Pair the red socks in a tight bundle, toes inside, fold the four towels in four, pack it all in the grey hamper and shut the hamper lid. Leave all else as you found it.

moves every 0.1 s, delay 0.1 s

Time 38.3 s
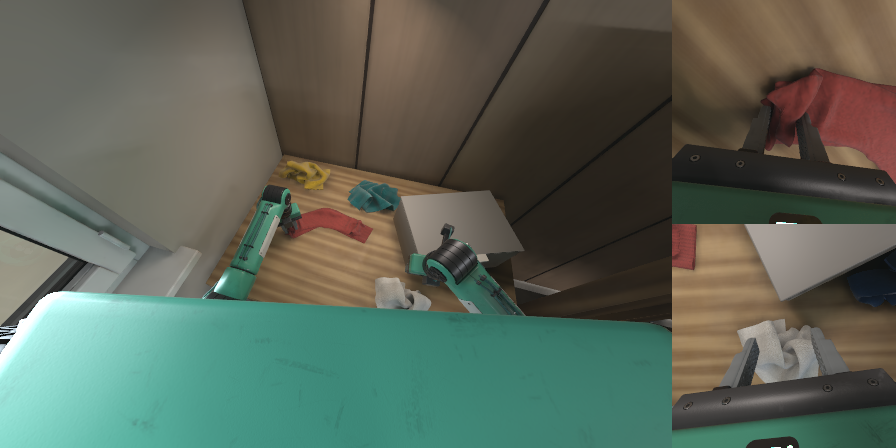C558 R561658312505597526598500482060e618636233 L454697367504600502592495540023e427646277 E503558

L504502500499500500492
L505502501
L504502501500500500485
L503502500
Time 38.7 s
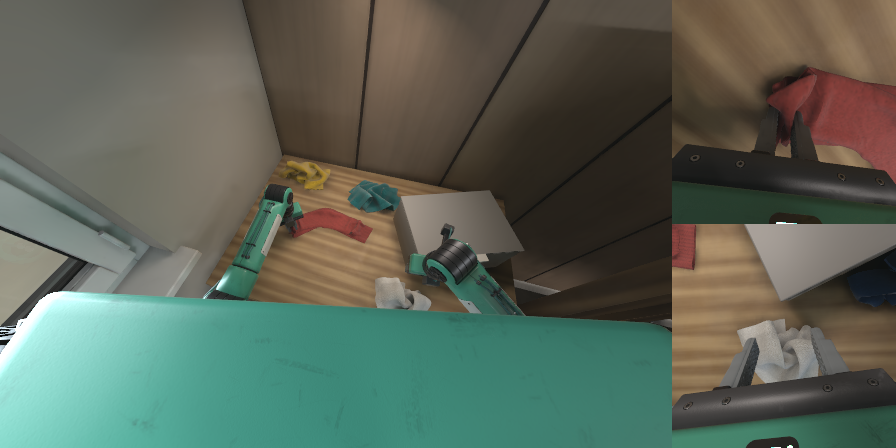C558 R561659312505597526598500482060e618636233 L456697368504600502592496540007e429646278 E503558

L502502499
hold
hold
hold
L502493500498500502500
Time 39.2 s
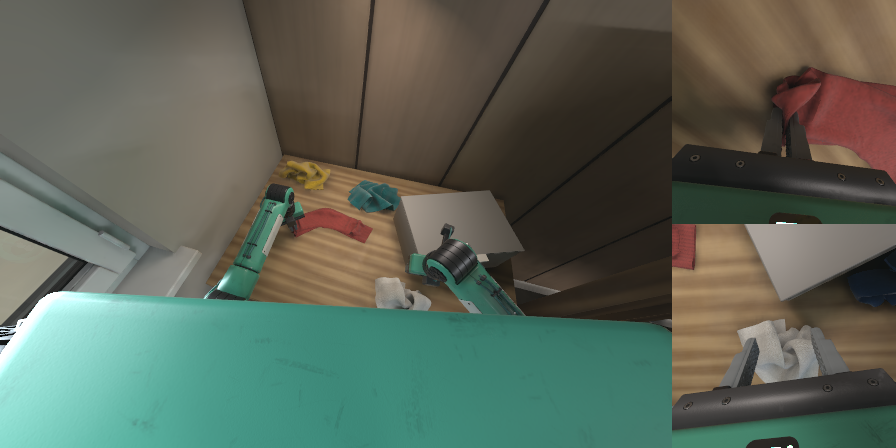C558 R561658312505597526598500482060e618636233 L456697368504600502592496540006e429646278 E503558

L504485500497500505500
L506480502497500506500
R500499499 L508481502497500507500
L510482503497500508500
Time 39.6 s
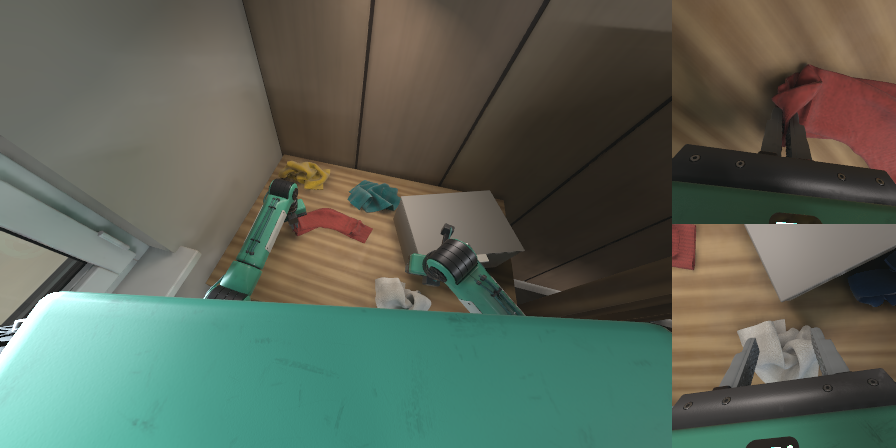C558 R561658312505597526598500482060e618636233 L458692368499600499592502540006e431645281 E503558

L513484504496500510500
L515486506495500511500
L517489507495500511500
L518494507495500511500
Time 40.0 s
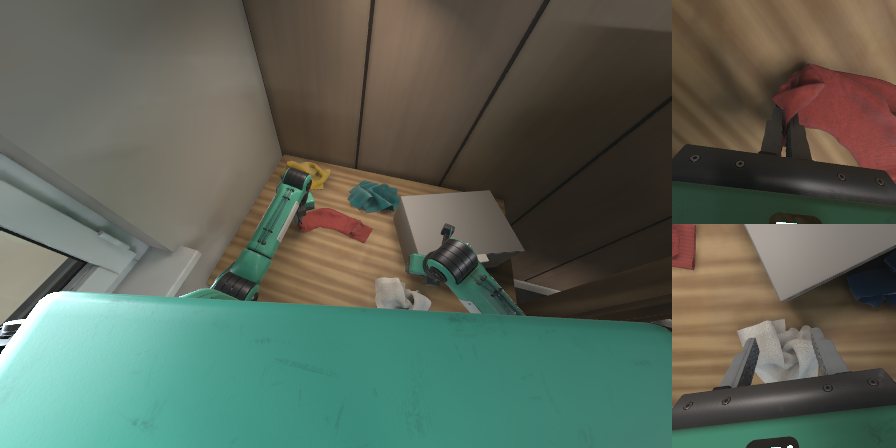C558 R561658312505597526598500482060e618636233 L463686371485599493590516540006e436641289 E503558

L518498507496500511500
L519502507496500511500
L519504507496500510500
L517506507496500510500
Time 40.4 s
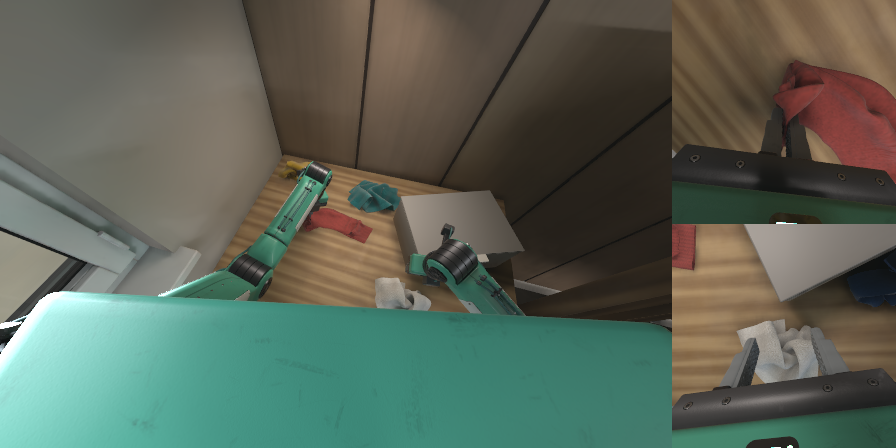C558 R561658312505597526598500482060e618636233 L470685374470595487587533538006e445635298 E503558

L515507506496500509500
L514508505496500508500
L513510505497500507500
L512513504497500507500
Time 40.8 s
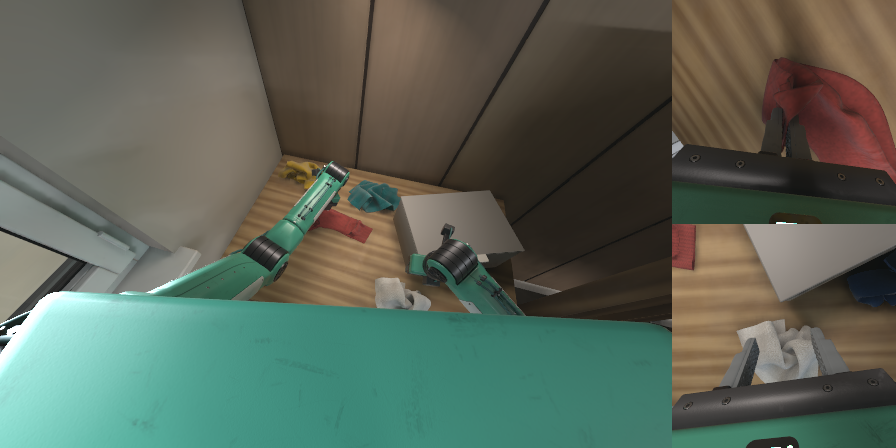C558 R561658312505597526598500482060e618636233 L477688377458589481581546536006e456627307 E503558

L510513503498500507500
L505508501499500504500
hold
hold
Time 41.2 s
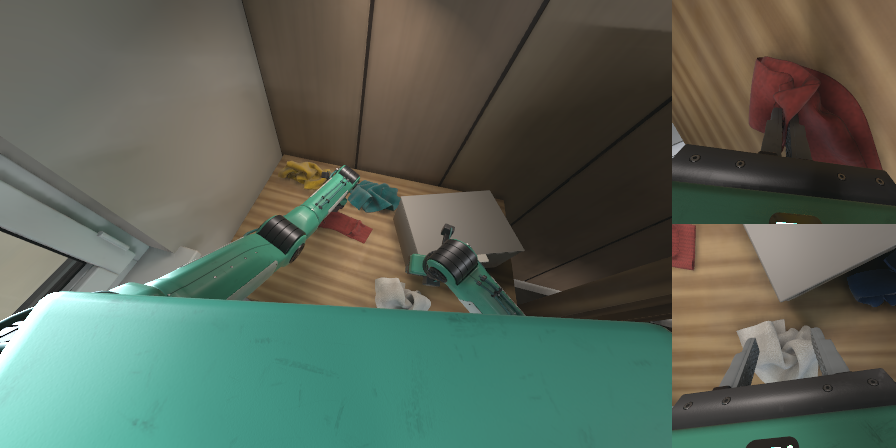C558 R561659312505597526598500482060e618636233 L481693379450584478577555534006e466616313 E503558

hold
hold
hold
hold
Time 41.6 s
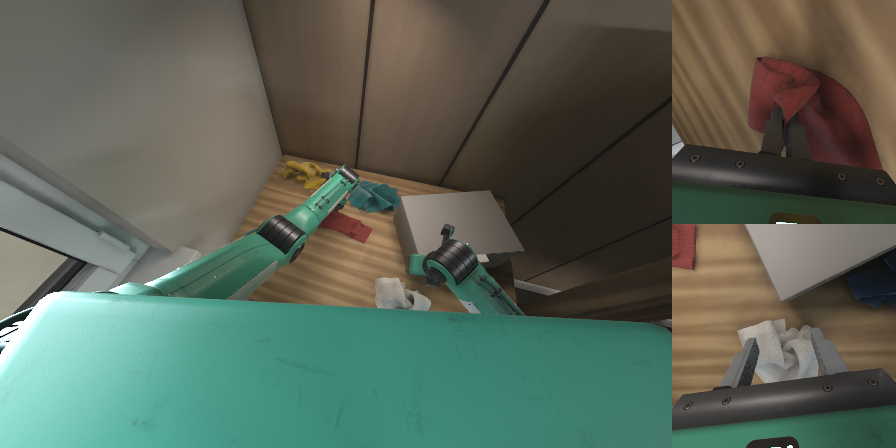C558 R561658312505597526598500482060e618636233 L481693379450584478577554534006e466617313 E503558

L498498498
hold
hold
hold
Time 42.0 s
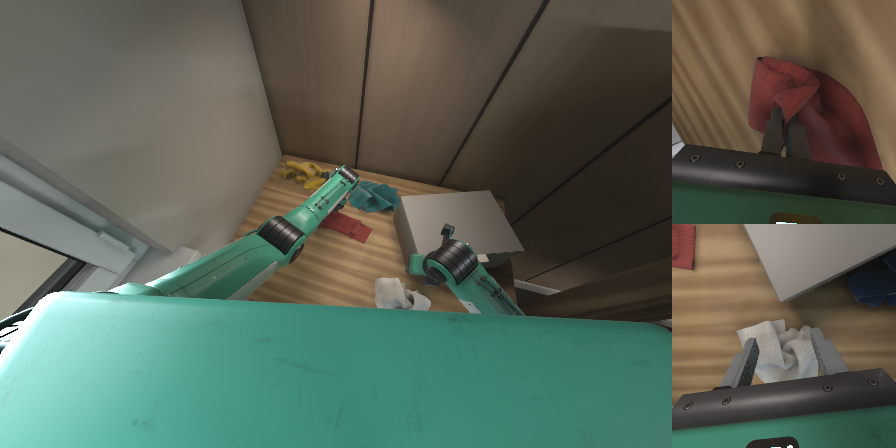C558 R561658312505597526598500482060e618636233 L481693379450584478577554534006e465617313 E503558

L500498499500500500510
L500498499500500500515
L500497499
L501495500501500499500
